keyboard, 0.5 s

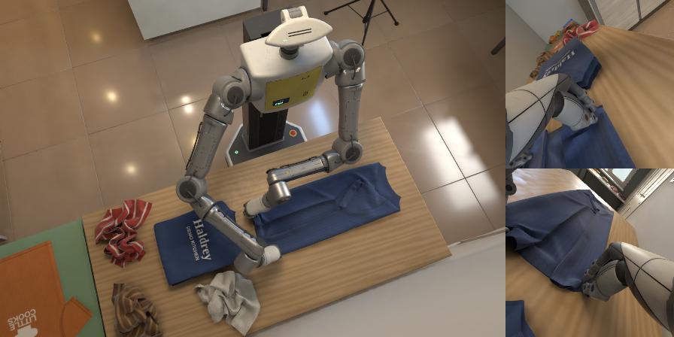R 76 1640 182, 0 100 0, 94 0 33, 0, tips 17 39 134, 24 54 135, 6 54 135, -11 51 132. L 6 1639 375, 0 100 0, 94 0 33, 2, tips 17 -41 135, 25 -59 136, 7 -58 134, -11 -54 132. Base. Camera 2459, 0 94 33, 100 0 0

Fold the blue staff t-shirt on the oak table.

R> d9 r21 w3 thumb 0 1 -1 index 0 -2 -1 L> d10 r21 w3 x2 thumb 0 0 1
